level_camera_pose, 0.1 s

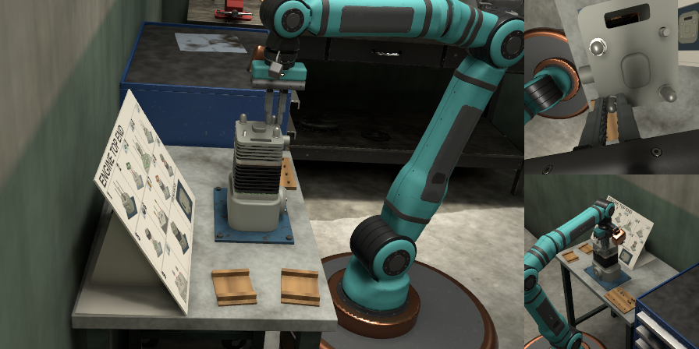R 69 498 1260, 0 100 0, -99 0 -10, 13. Camera 728, 4 45 89, 100 -9 0
R517625565500600500401500490013

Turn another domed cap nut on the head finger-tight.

R517625565500600500400500491023
